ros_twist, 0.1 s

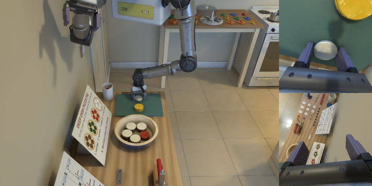R 609 22 727, 64 31 -70, 69 -63 35, 94. L 80 19 28, 0 0 -100, 58 -81 0, 59. Base. Camera 1296 525 1044, -74 -30 -60, -39 92 1

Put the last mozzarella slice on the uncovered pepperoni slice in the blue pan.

right_twist: {linear: {x: 0.000, y: 0.000, z: 0.000}, angular: {x: 0.00, y: 0.00, z: 0.00}}
right_gripper: {position: 0.094}
left_twist: {linear: {x: 0.000, y: 0.001, z: -0.003}, angular: {x: 0.00, y: 0.00, z: 0.00}}
left_gripper: {position: 0.057}
cmd_vel: {linear: {x: 0.000, y: 0.000}, angular: {z: 0.00}}
